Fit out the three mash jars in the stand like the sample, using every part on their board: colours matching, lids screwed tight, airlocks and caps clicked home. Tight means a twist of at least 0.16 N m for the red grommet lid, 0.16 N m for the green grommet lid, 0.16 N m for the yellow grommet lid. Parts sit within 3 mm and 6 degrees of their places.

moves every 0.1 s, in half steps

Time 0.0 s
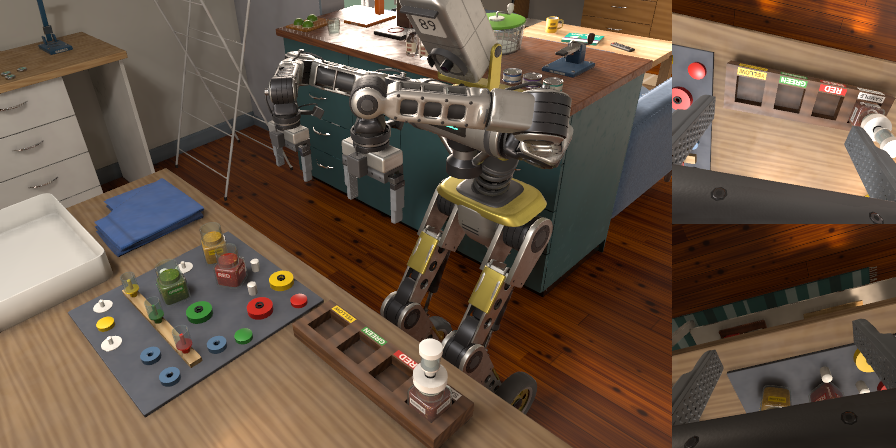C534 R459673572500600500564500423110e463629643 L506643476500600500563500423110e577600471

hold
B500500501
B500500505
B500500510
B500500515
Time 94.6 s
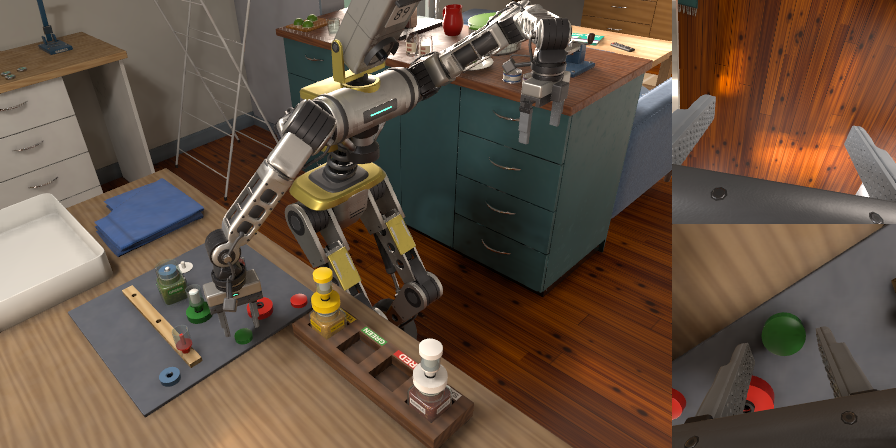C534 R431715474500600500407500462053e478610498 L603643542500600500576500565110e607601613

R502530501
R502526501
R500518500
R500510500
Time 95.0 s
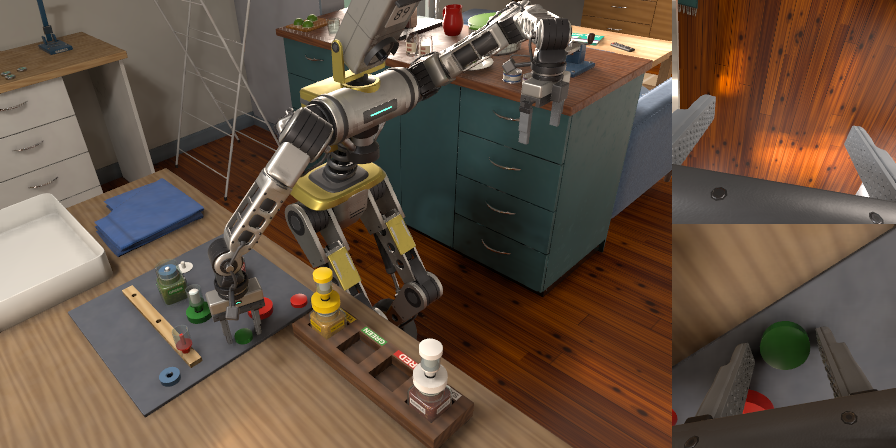C534 R432720474500600500407500462053e476613496 L603643542500600500576500565110e607601613

R498504499
R500502500
hold
R500500500500500500477
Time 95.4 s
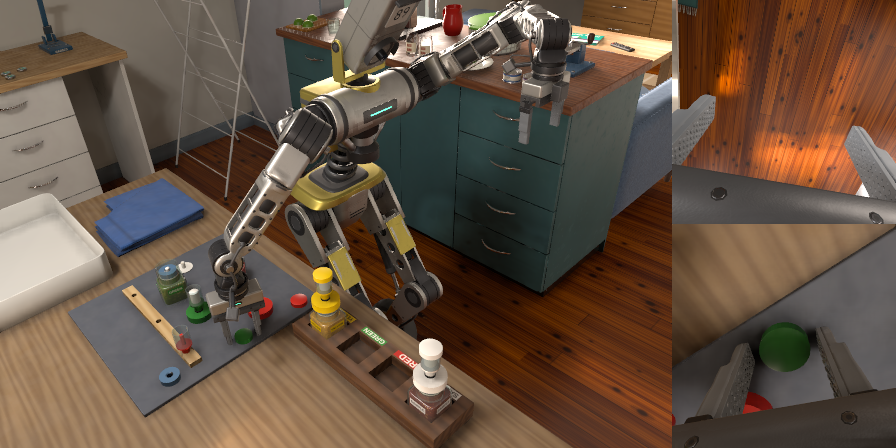C534 R431721474500600500407500462053e476613496 L603643542500600500576500565110e607601613

hold
hold
hold
R500496500
R500482500
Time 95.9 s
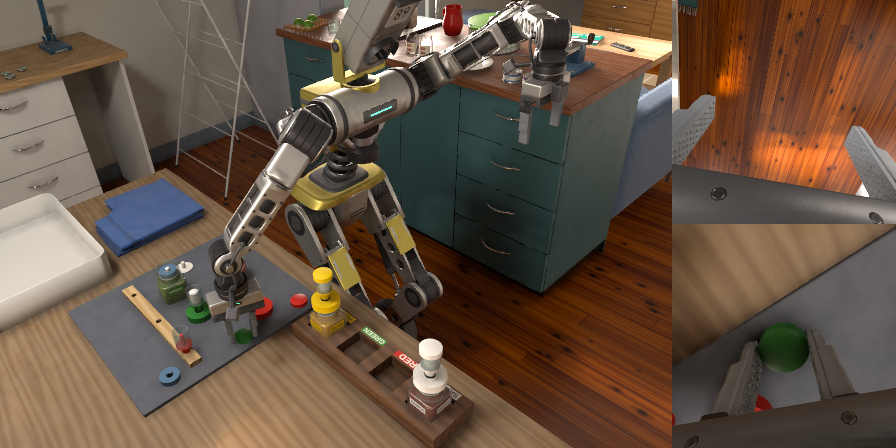C534 R431721474500600500407500462038e476613496 L603643542500600500576500565110e607601613

R500462500500500500490
R497432503500496500500
R490408509500492500500
R476404520500490500500
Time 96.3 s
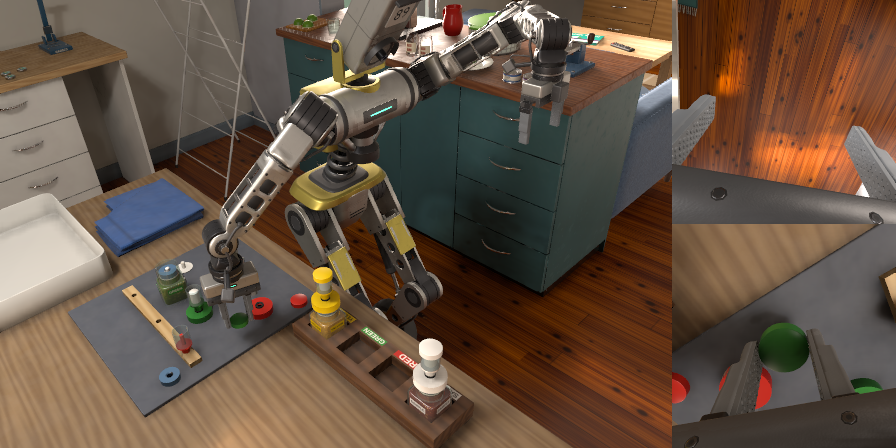C534 R431709475500600499408500460038e479605501 L603643542500600500576500565110e607601613

R458414532502486501500
R436440546503484499500
R419468558503484499500
R413490562500484500500
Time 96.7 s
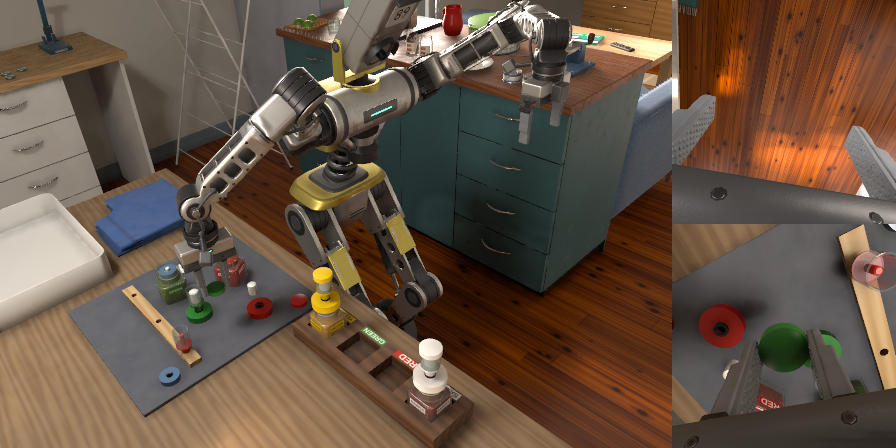C534 R420693483501600500413501451038e472596506 L603643542500600500576500565110e607601613

R417502559499484502500
R438508547502488501500
R461512529502492501500
R482508512
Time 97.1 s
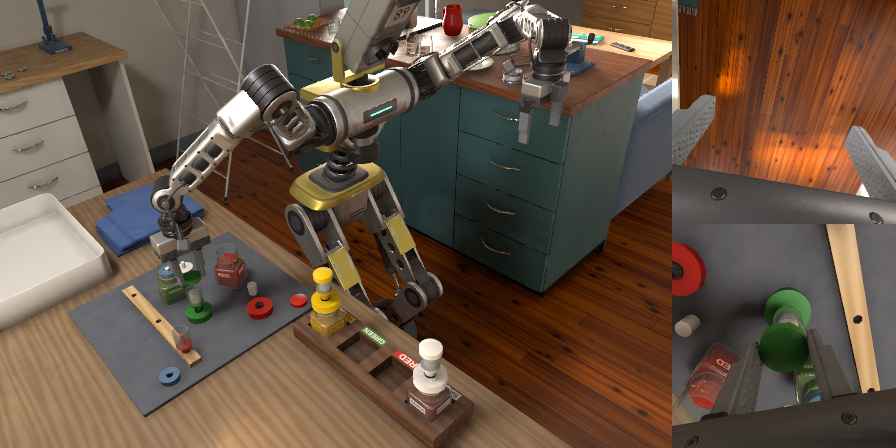C534 R404694495501600500419501442038e459595507 L603643542500600500576500565110e607601613

hold
hold
hold
hold
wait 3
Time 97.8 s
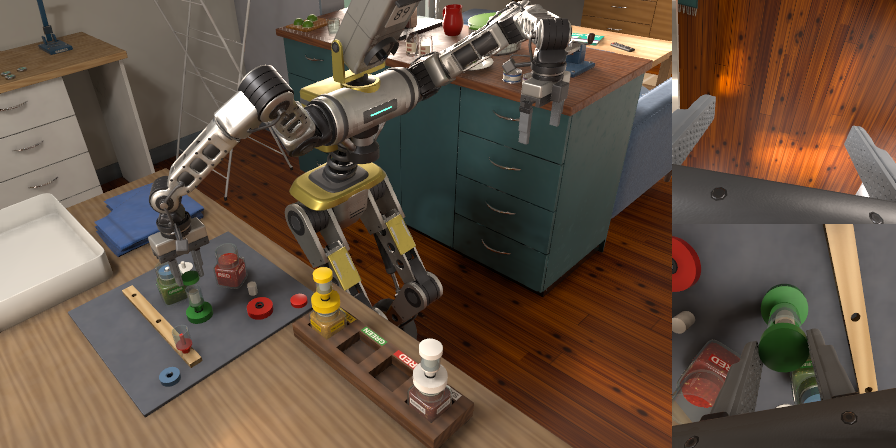C534 R403694495500600500419500441038e459595506 L603643542500600500576500565110e607601613

R501510498
R501520498
R500524500
R500522500
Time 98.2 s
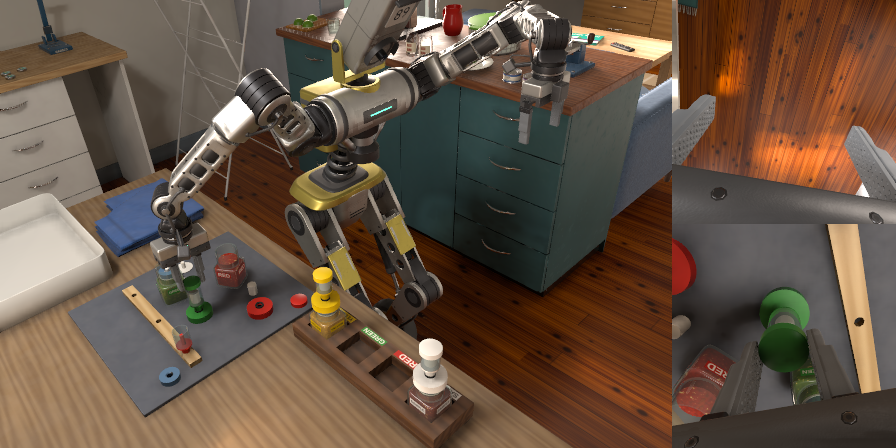C534 R403698495500600500419501441038e457596506 L603643542500600500576500565110e607601613

R500518500497500501500
R500516500
R499514502500500500500
R500512500
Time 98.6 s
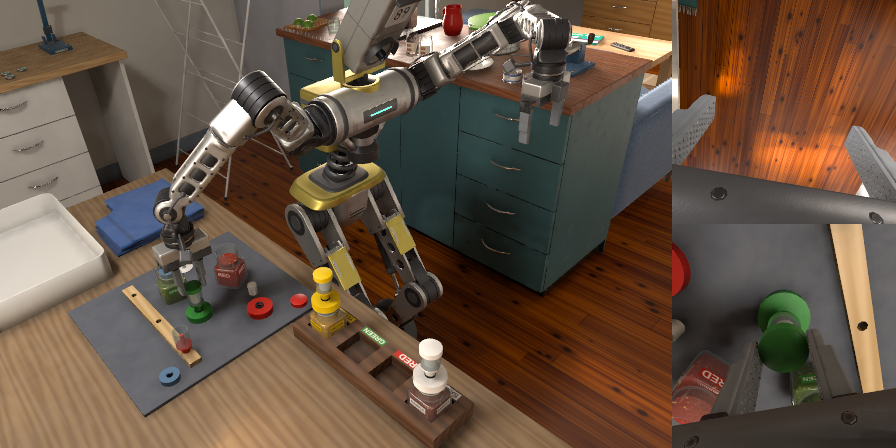C534 R403701495500600500419500441038e455597505 L603643542500600500576500565110e607601613

R500516500
R500522500
R500522500
R500520500
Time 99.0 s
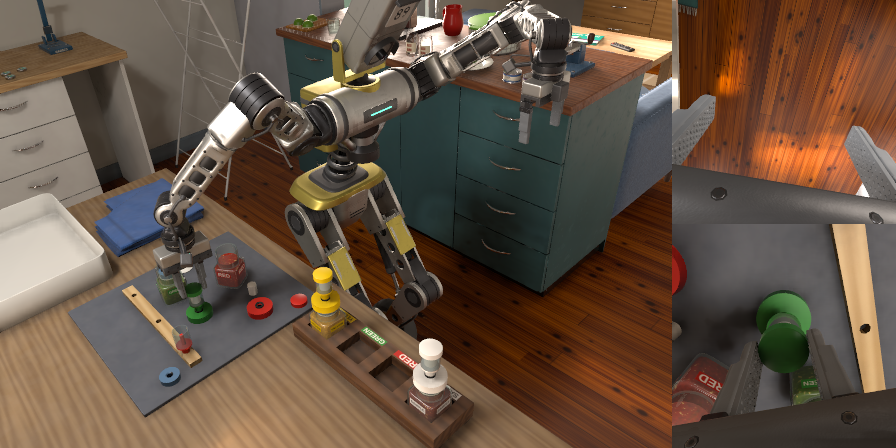C534 R403703495500600499419500441038e454598505 L603643542500600499576500565110e607601613

hold
hold
R501512498
R501506498
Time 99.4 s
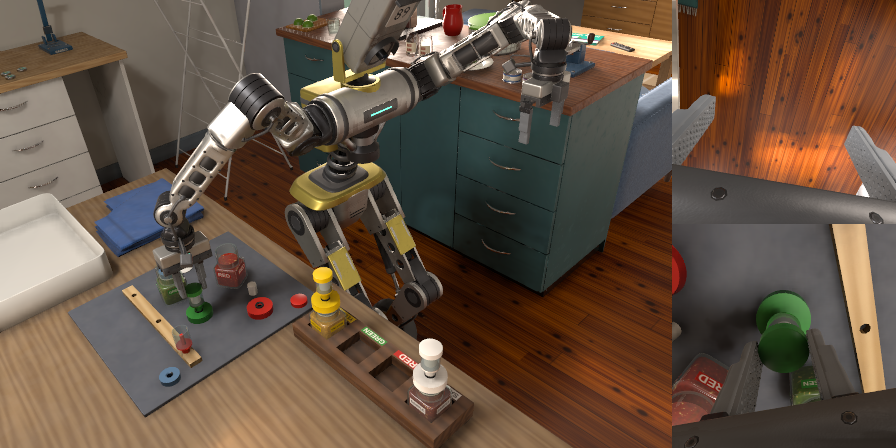C534 R403703495500600499419500441038e454598505 L603643542500600500576500565110e607601613

R501502498
R500500500500500500536
R500500500
hold
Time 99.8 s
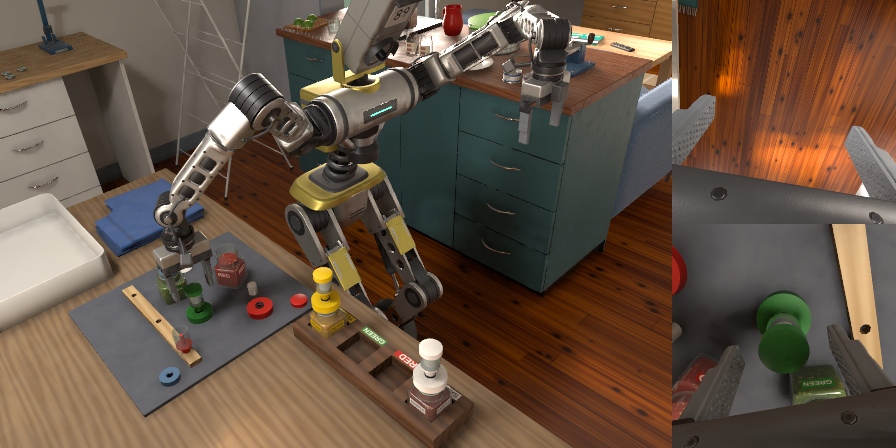C534 R403703495500600500419500441074e454598505 L603643542500600500576500565110e607601613

hold
R500502500
R500522500
R499544502
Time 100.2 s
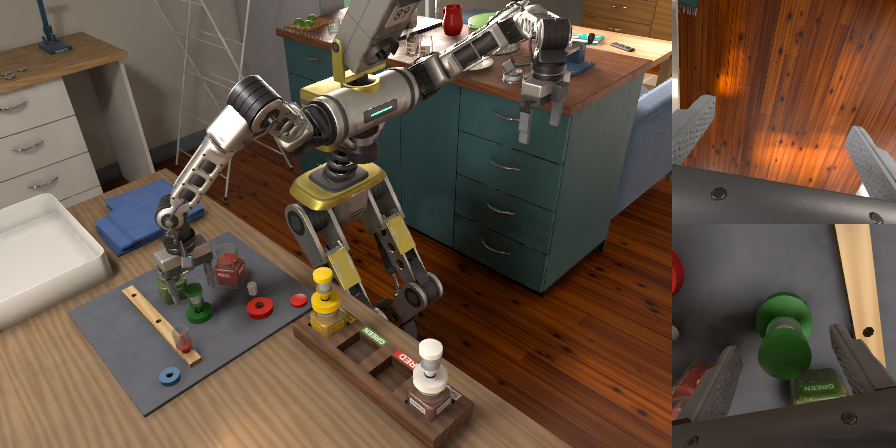C534 R403706495500600500419500441074e453599504 L603643542500600500576500565110e607601613

R499554502
R500554500e475530487
R501548498
R500538500
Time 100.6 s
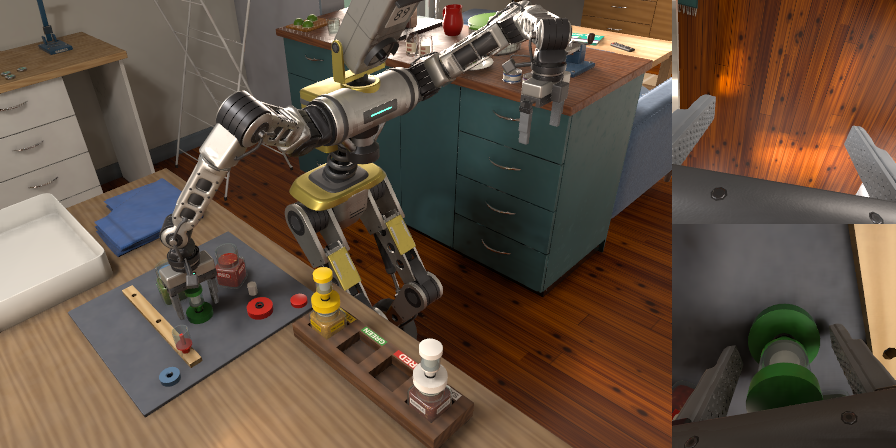C534 R403717495500600500419500441074e447605502 L603643542500600500576500565110e607601613

R500526500
R500516500500500500477
R500508500
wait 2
R500498500
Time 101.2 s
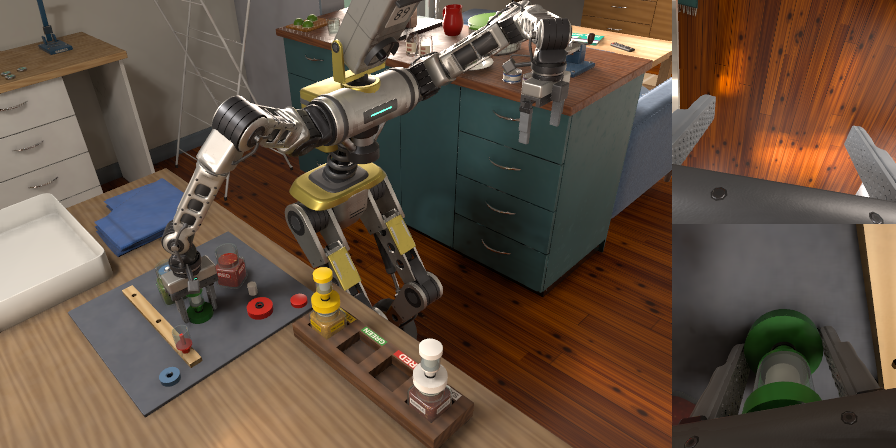C534 R403720495500600500419500441059e445607501 L603643542500600500576500565110e607601613

R500480500500500500490
R500452500500498500500
R499414502500488500500
R492388508500476500500
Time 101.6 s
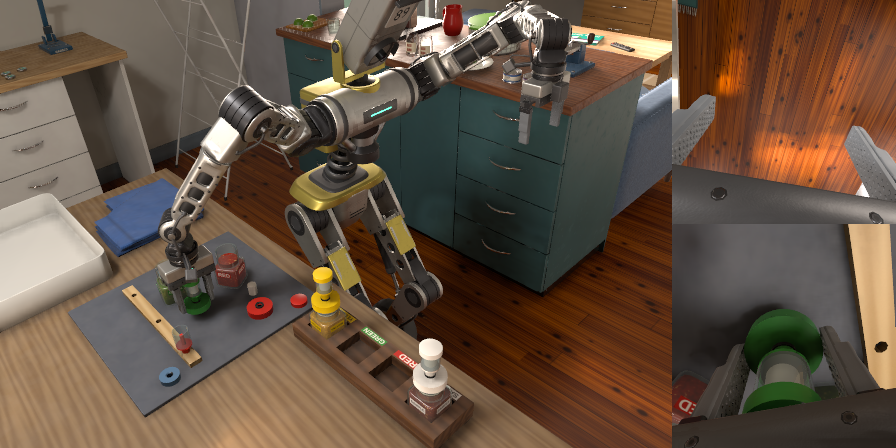C534 R403710495500600500422500438059e450601503 L603643542500600500576500565110e606601613

R477386523500468500500
R461402539502466501500
R439440558503464499500
R425476570501464498500
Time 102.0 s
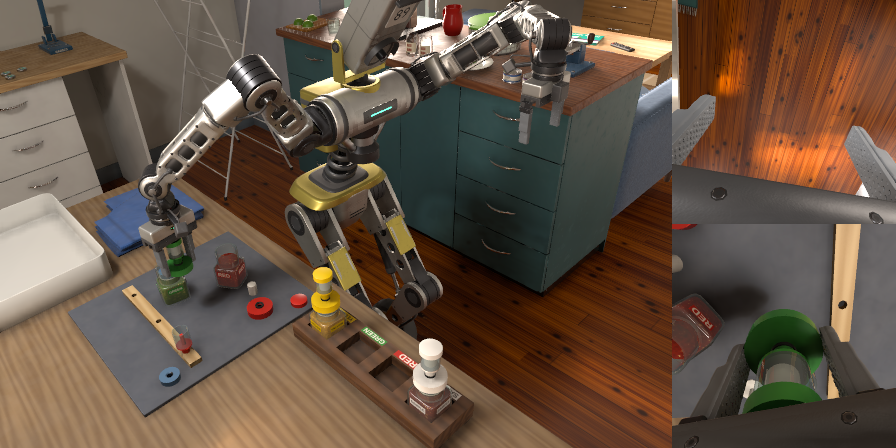C534 R395689503500600500440500420059e451590512 L603643542500600500576500565110e606601613

R436504559500472500500
R458512540502482501500e457506509
R478508521502490501500e480508500
hold
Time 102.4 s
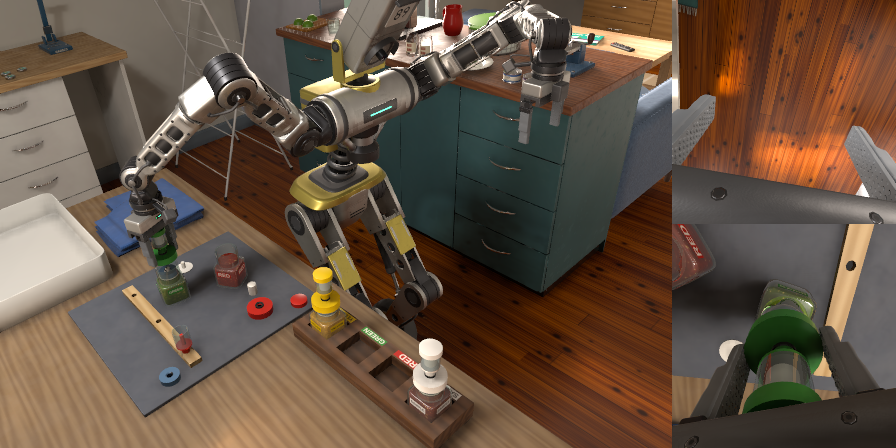C534 R384690512501600500453500412059e441591515 L603643542500600500576500565110e607601613

hold
R500500500
R500502500499496502500
R500512500499476502500
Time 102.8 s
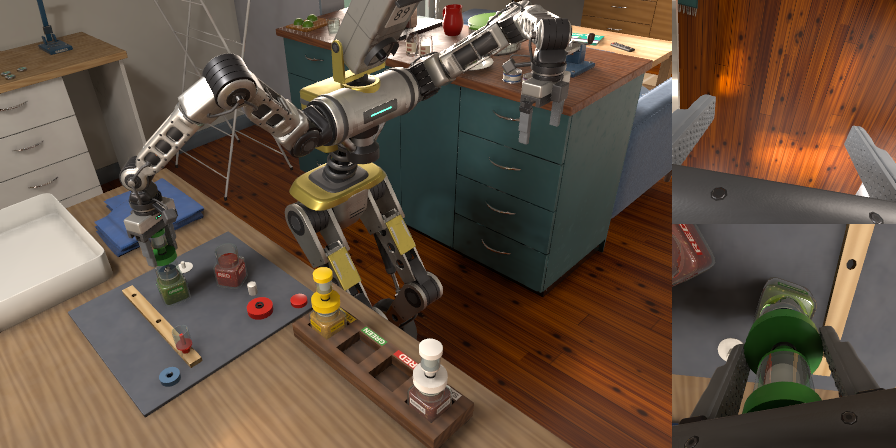C534 R384691513500600500453500412059e441591516 L603643542500600500576500565110e607601613

R500520500500458500500
R498522499500466500500
R498520499500482500500
R502520501
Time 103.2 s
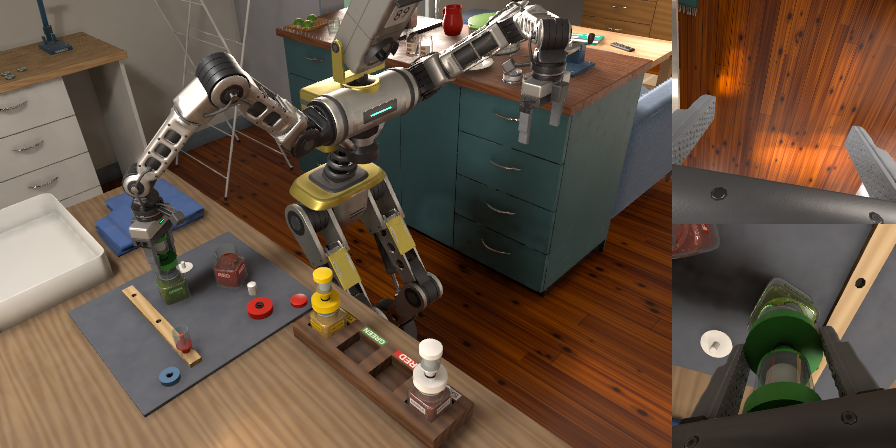C534 R384695513500600500476500403059e437591518 L603643542500600500576500565110e606601613

R500518500
R500514500500500500500
R500510500500504500500
R500506500500524500500
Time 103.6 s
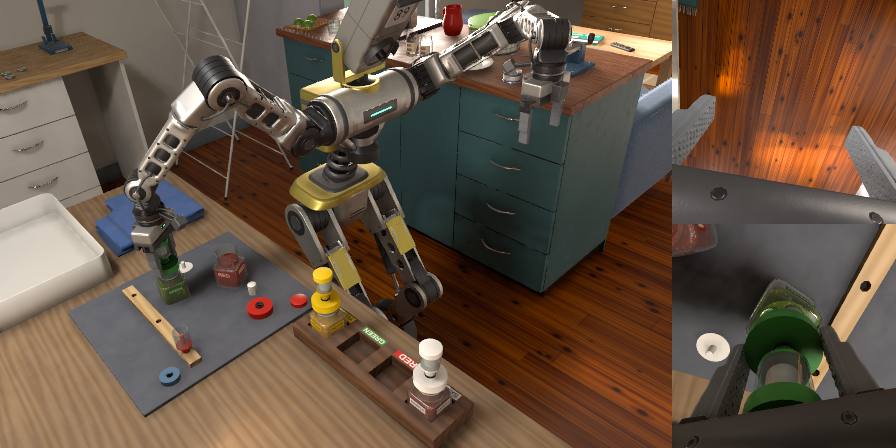C534 R384698513500600500476500403059e435592517 L603643542500600500576500565110e606601613

R500506500500552500500
R500506500500580500500
R500508500500600500500
R500508500500608500500
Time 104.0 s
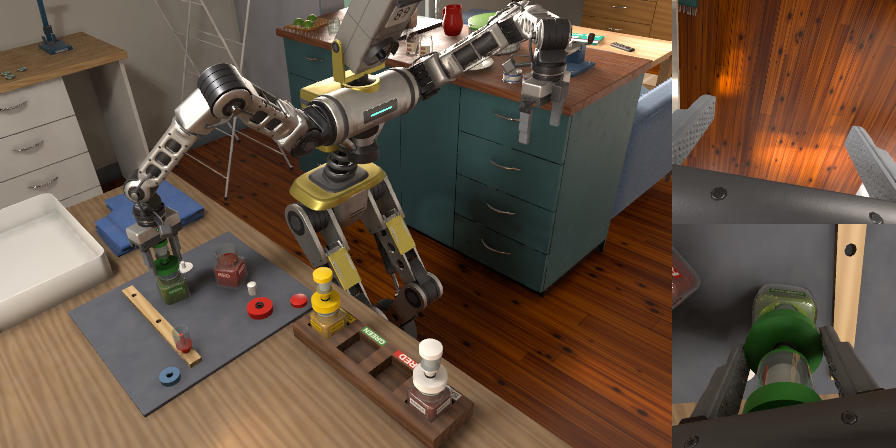C534 R384698513500600500436500423059e438595512 L603643542500600500576500565110e607601613

R500508500500610500500
R500508500500610500500
R500508500500610500500
R500508500500610500500
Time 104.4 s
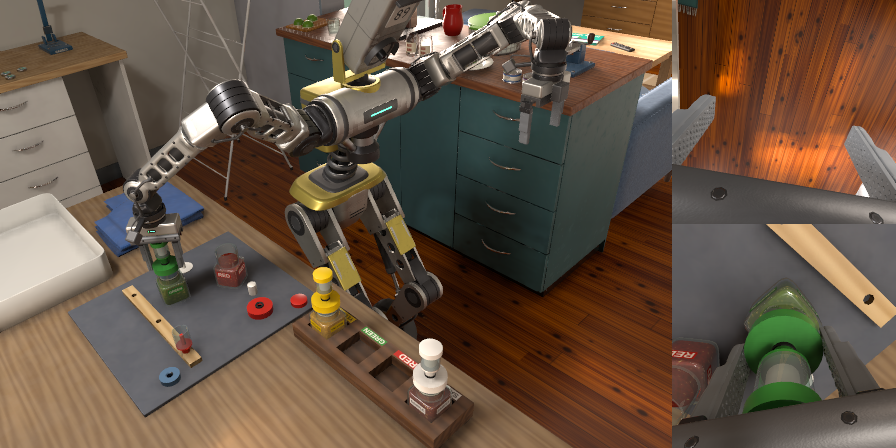C534 R384698513500600500400500504059e442601506 L603643542500600500576500565110e607601613

R500508500500610500500
R500508500500610500500
R500508500500610500500
R500508500500610500500
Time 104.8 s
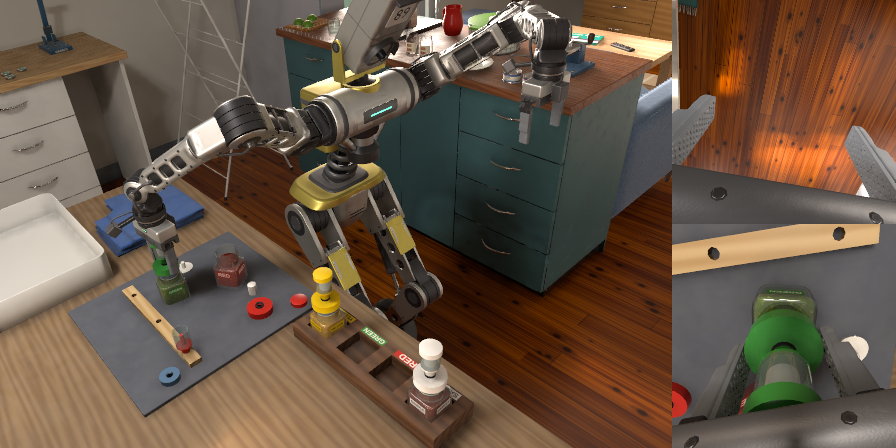C534 R384698513500600500435500576059e446607501 L603643542500600500576500565110e607601613

R500508500500612500500
R500508500500612500500
R500508500500610500500
R500508500500610500500
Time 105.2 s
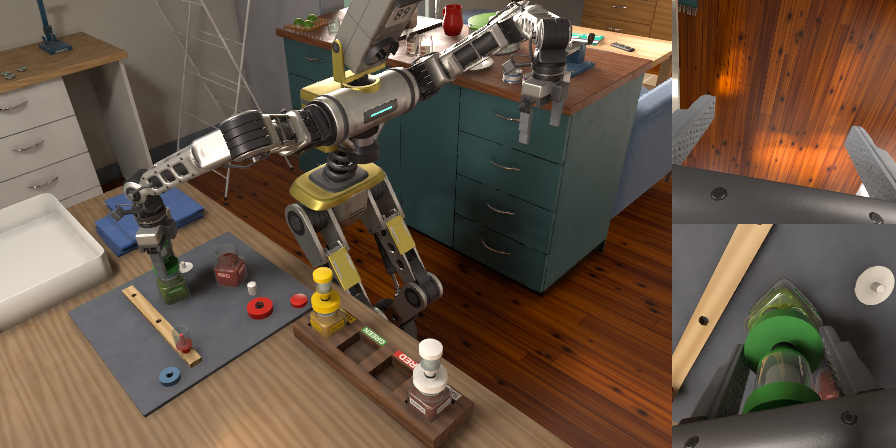C534 R384698513500600500501500600059e448613498 L603643542500600500576500565110e607601613

R500508500500610500500
R500508500500610500500
R500508500500610500500
R500508500500610500500
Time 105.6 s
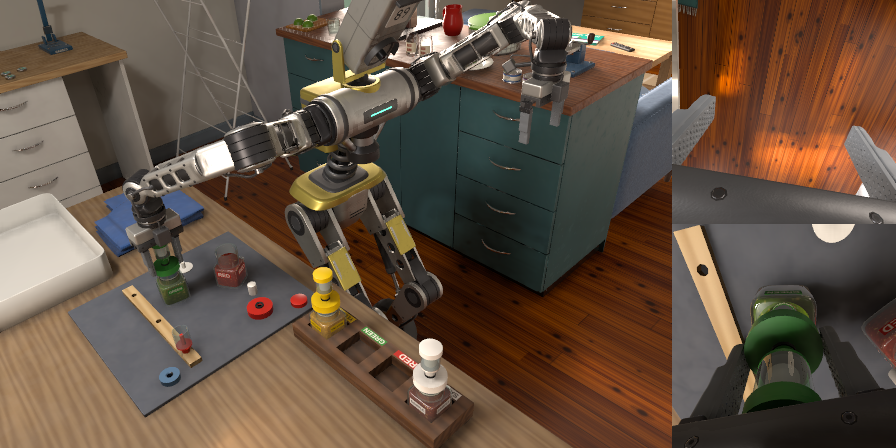C534 R384698513500600500574500567059e449617495 L603643542500600500576500565110e607601613

R500508500500610500500
R500508500500610500500
R500508500500612500500
R500508500500612500500
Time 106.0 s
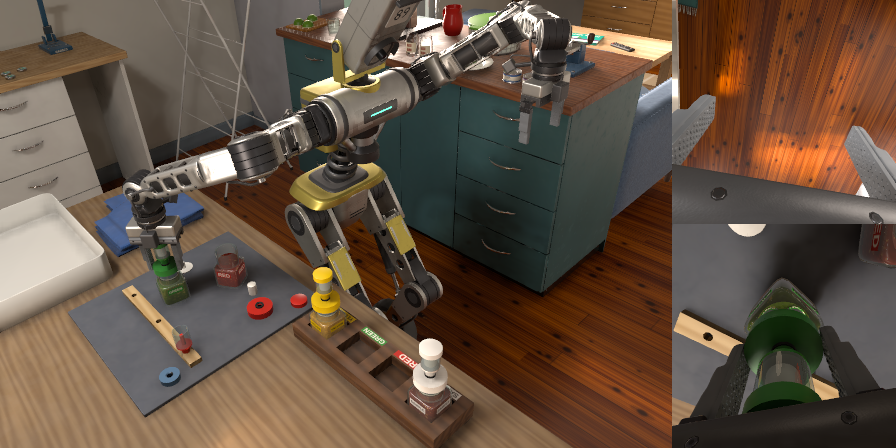C534 R384698512500600500600500492059e450621494 L603643542500600500576500565110e607601613

R500508500500610500500
R502510501499610502500
R502510501499606502500
R502508501500590500500
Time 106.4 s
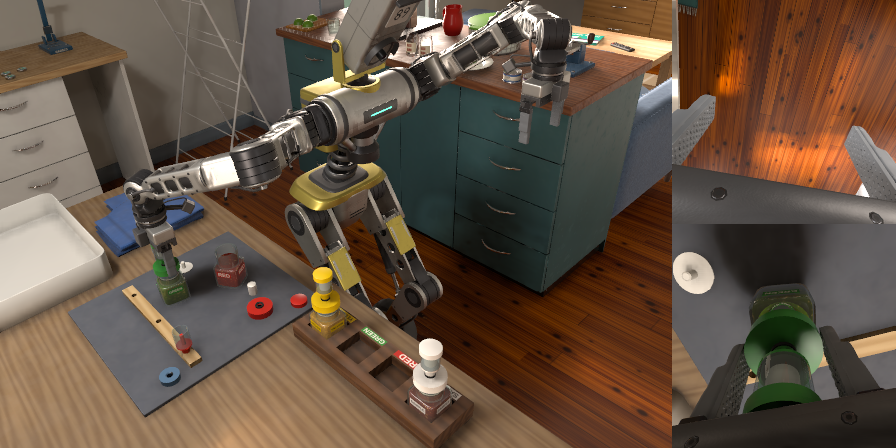C534 R384699513500600499562500421059e451624493 L603643542500600500576500565110e606601613

R502508501501568498500
R502508501501538498500
hold
hold
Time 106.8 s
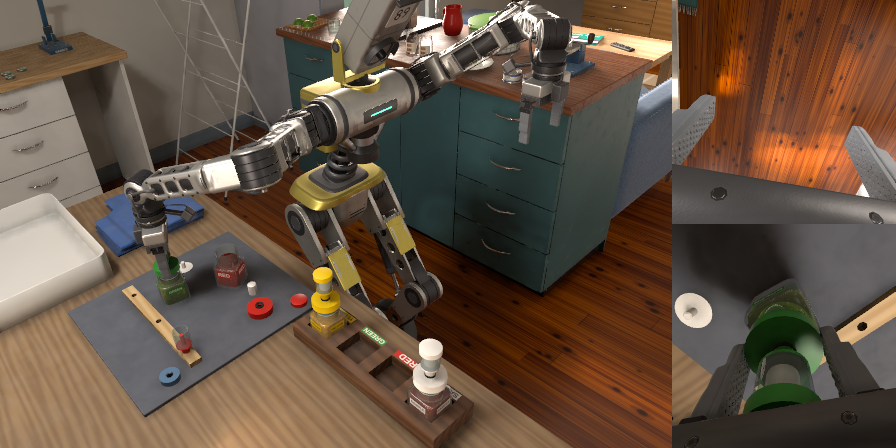C534 R384699513499600500525500403059e451625492 L603643542500600500576500565110e607601613

R503486499
R506462496
R515432480499490502500
R531418464499476502500
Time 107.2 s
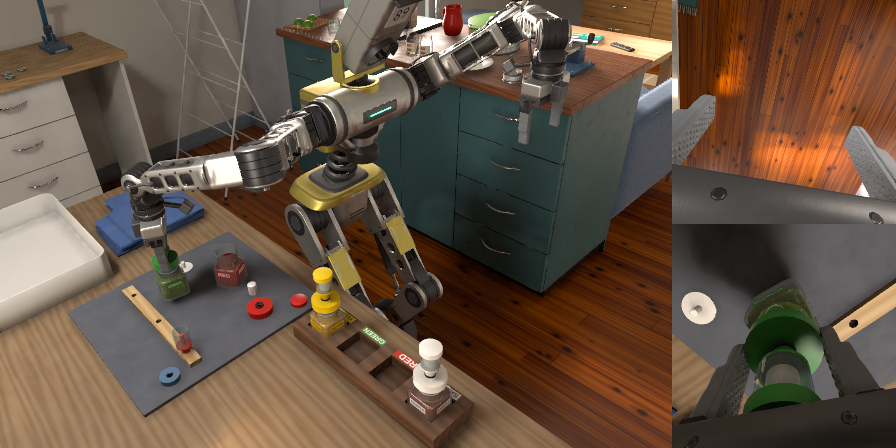C534 R386691511500600500528500404059e455623492 L603643542500600500576500565110e606601613

R551428444500454500500
R565448428500434500500
R569468423500416500500
R566482426500406500500
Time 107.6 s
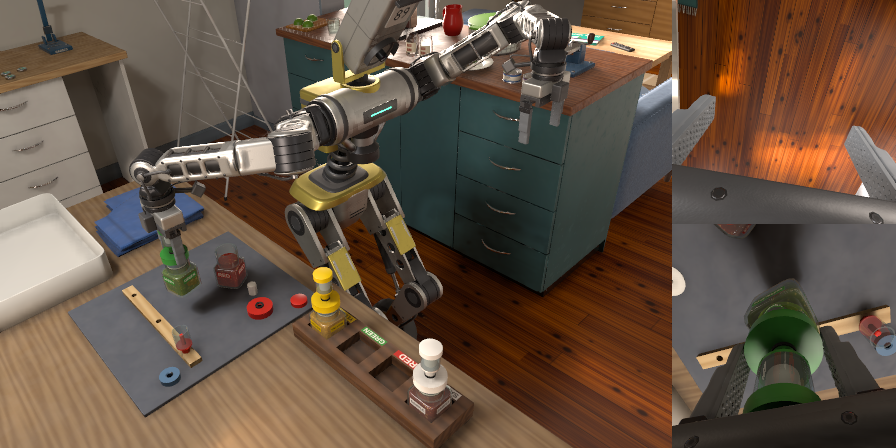C534 R399680496500600500569500428059e471618493 L603643542500600500576500565110e606601613

R558490434500400500500e553476515
R553494440500400500500e541474516
R550496446501400498500e534476517
R548498447500398500500
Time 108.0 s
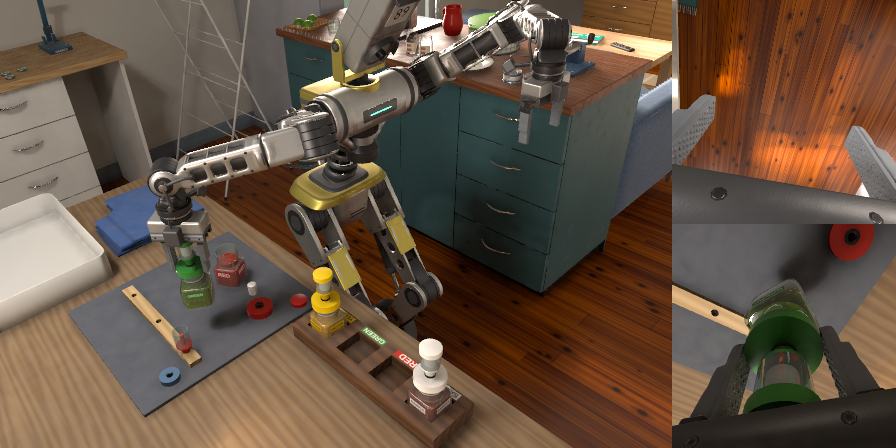C534 R410679483500600500600500495059e481614497 L603643542500600500576500565110e607601613

R547498449498398499500
R547496449500398500500
R547496449500398500500
R549496449500398500500
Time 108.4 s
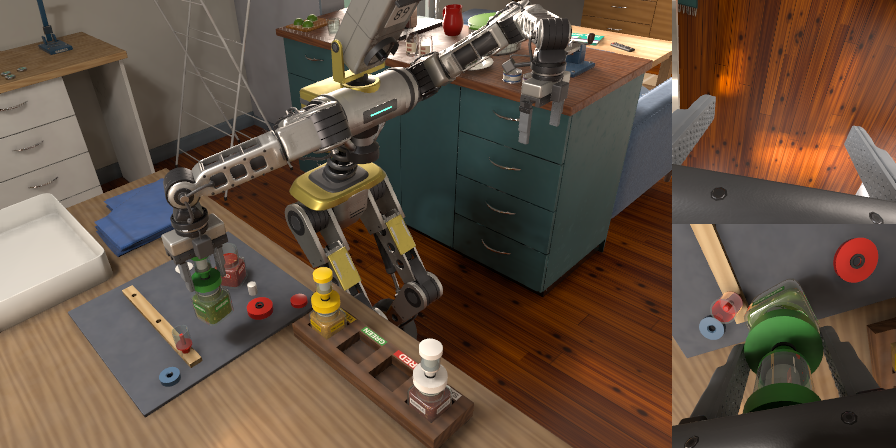C534 R421679471500600500574500567059e486610500 L603643542500600500576500565110e607601613

R550498452500398500500e511480514
R552498453498398499500
R552496453498398499500
R553496455500398500500
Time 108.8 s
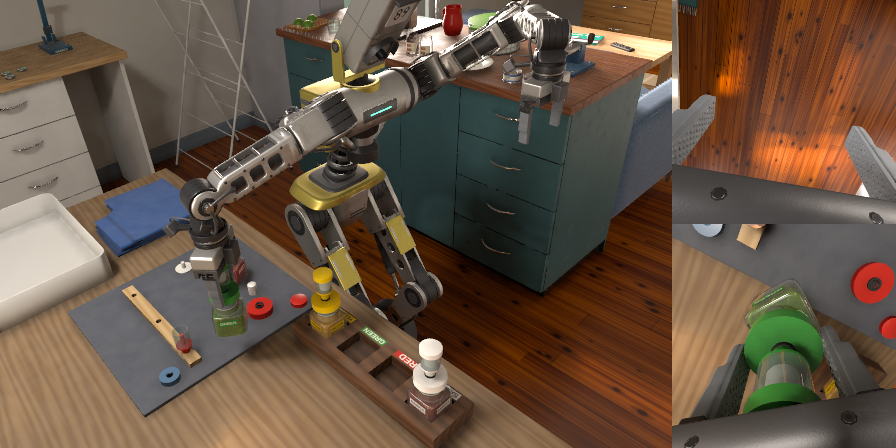C534 R432679461500600500505500600059e488607502 L603643542500600500576500565110e607601613

R556496457500398500500
R557496460498398499500
R560496463498398499500e504486511
R560498468500398500500e502486510
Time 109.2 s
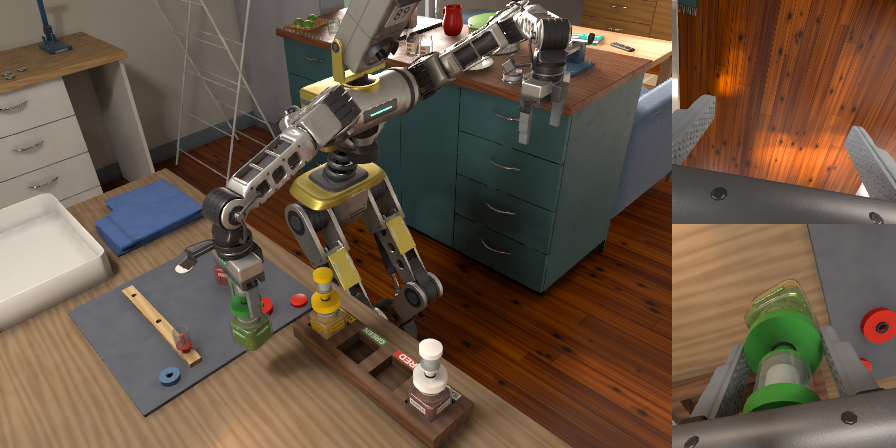C534 R443679453500600500441500581059e490605504 L603643542500600500576500565110e607601613

R563496471500398500500e504486511
R565496476500398500500e506486511
R568496484498398499500
R569498491498398499500
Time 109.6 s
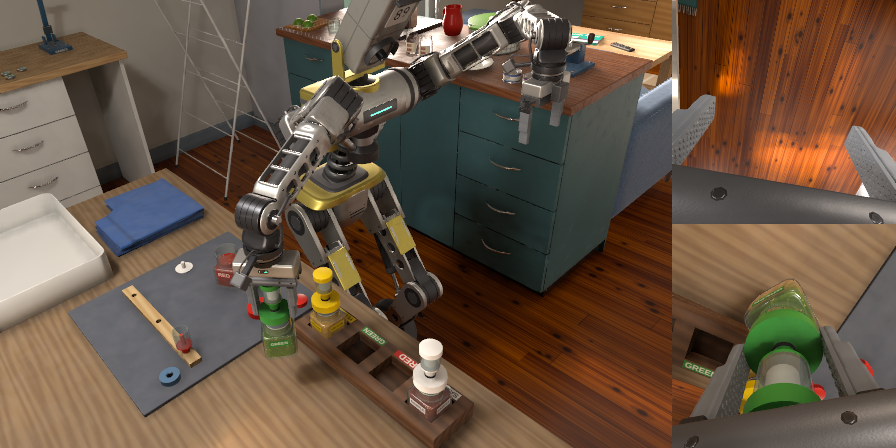C534 R459679446500600500400500505059e492602507 L603643542500600500576500565110e607601613

R569496502500400500500
R568496508500398500500
R566498518500398500500
R566500523500398500500
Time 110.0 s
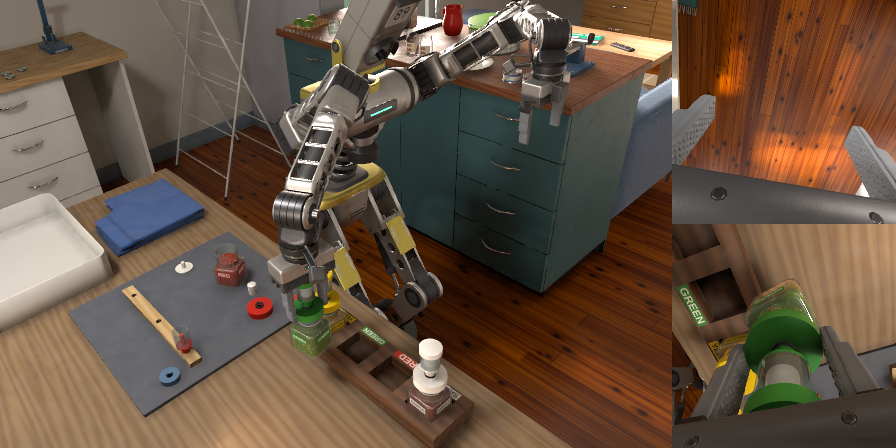C534 R474679448499600499425499434059e495598512 L603643542500600500576500565110e607601613

R566502525500398500500e530492526
R564508524502398501500e546510525
R563518521502398501500e552522521
R556528521500400500500e545522516
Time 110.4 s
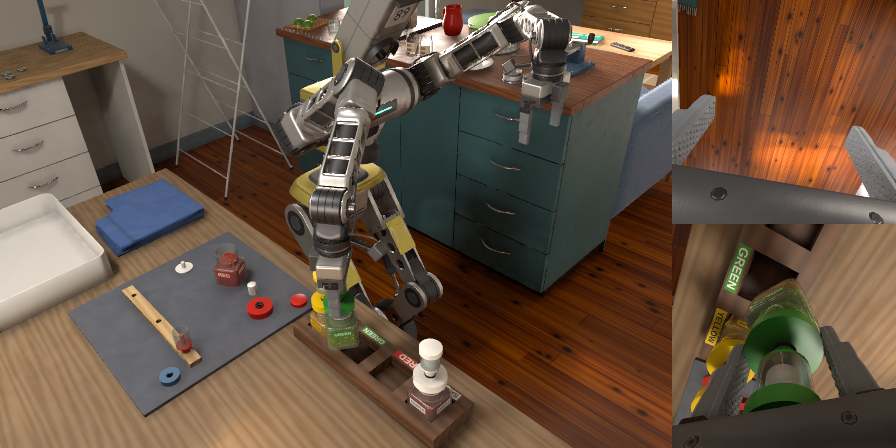C534 R486681452499600500484499401059e504599518 L603643542500600500576500565110e606601613

R539534515500412500500e530518507
R522536510500430500500e514516498
R507522503500460500500e507514494
R502504501
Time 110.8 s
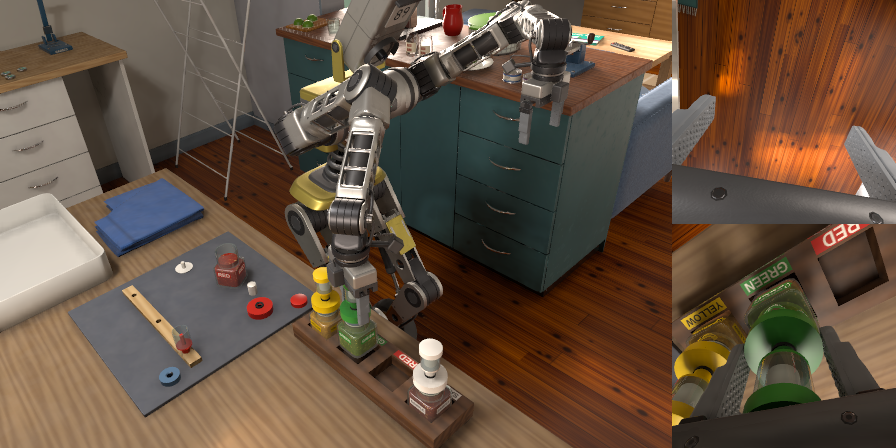C534 R494689455500600499543500410059e509602519 L603643542500600500576500565110e607601613

R500494500500498500500
hold
hold
R499502502
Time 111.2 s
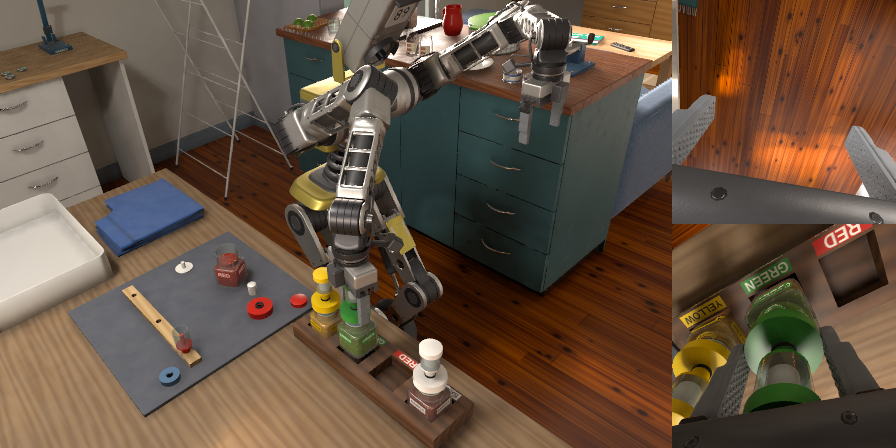C534 R494689455500600499544500410059e509602519 L603643542500600500576500565110e607601613

R499508502503502499500
R499510502
R500508500
R500508500
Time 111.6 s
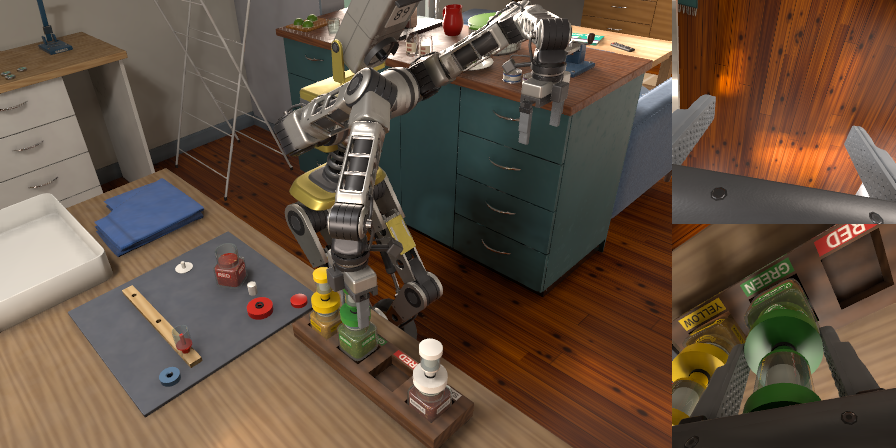C534 R494691455500600501543501410059e509604518 L603643542500600500576500565110e607601613

R500506500
hold
hold
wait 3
R501496503
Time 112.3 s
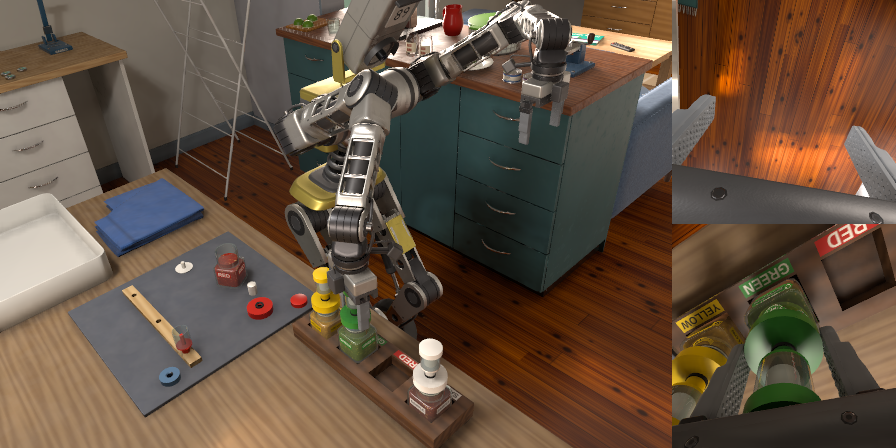C534 R494692455500600501543500410059e509604517 L603643542500600500576500565110e607601613

hold
hold
hold
R499508502502500501505
R499518502e509516495
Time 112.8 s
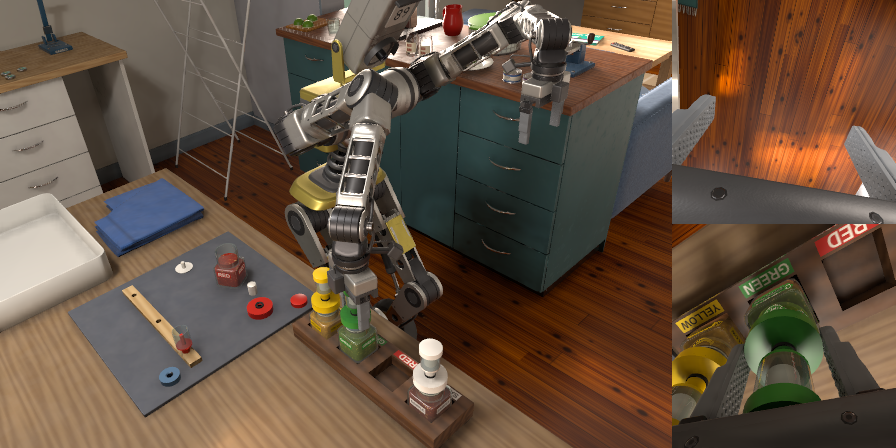C534 R494692455500600500543500410059e509604517 L603643542500600500576500565110e607601613

R499520502e512520497
R499516502e512518499
R499510502
R499504502500504500500
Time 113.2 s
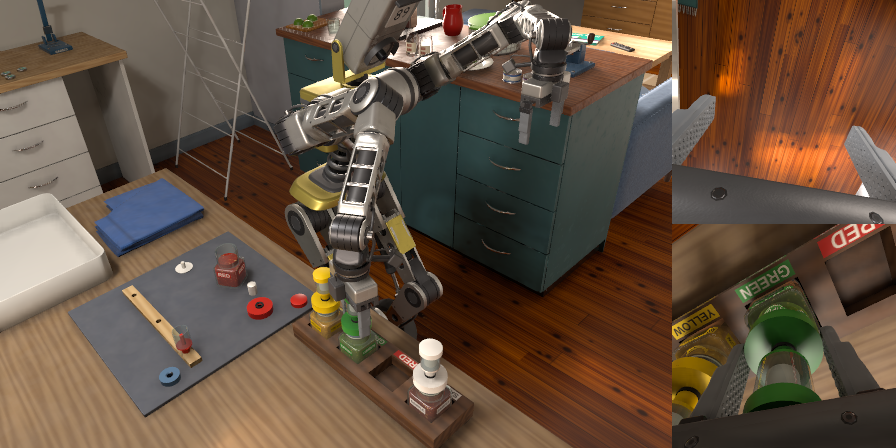C534 R494697455500600500543500410059e511608516 L603643542500600500576500565110e607601613

R499500502500524500500
R499500502502552501500
R499500502502580501500
R499500502500602500500
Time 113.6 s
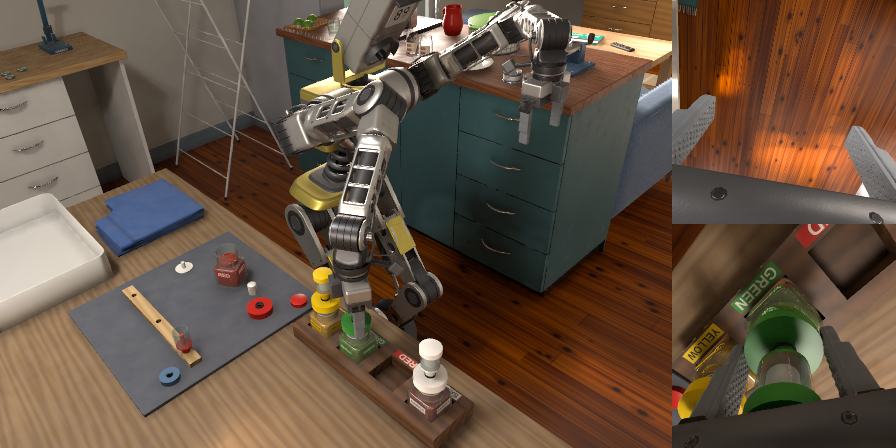C534 R494697455500600500508500400059e513610517 L603643542500600500576500565110e607601613

R499500502500610500500
R499500502500612500500
R500500500502612501500
R500500500502612501500e506512501
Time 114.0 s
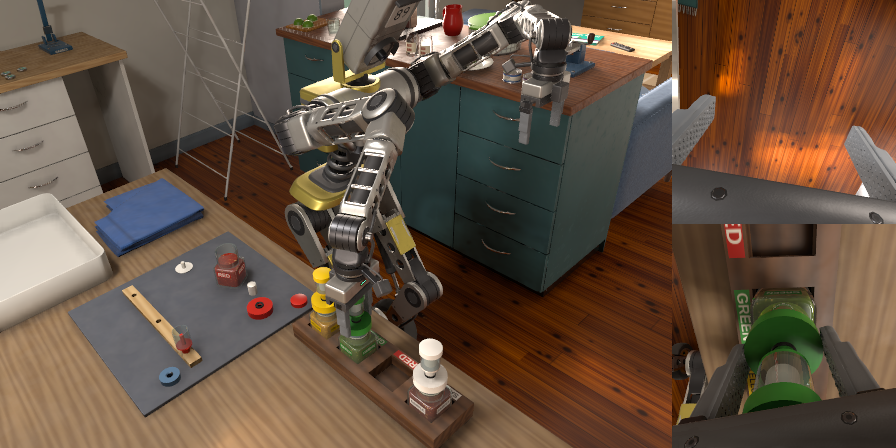C534 R494697455500600500439500421059e517616518 L603643542500600500576500565110e607601613

R499500502500612500500
R499500502500612500500
R500500500500612500500
R500500500500614500500
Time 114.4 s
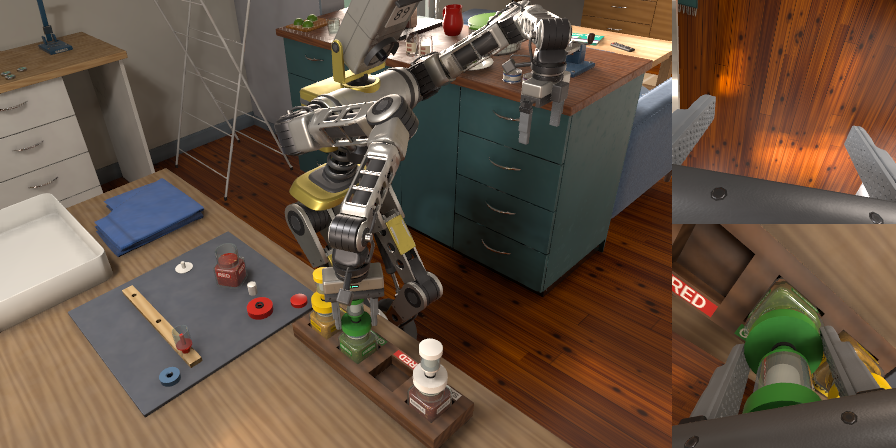C534 R494697455500600500400500504059e519619519 L603643542500600500576500565110e607601613

R500500500500614500500
R497500501500612500500e506514501
R497500501499612502500
R497500501501608503500
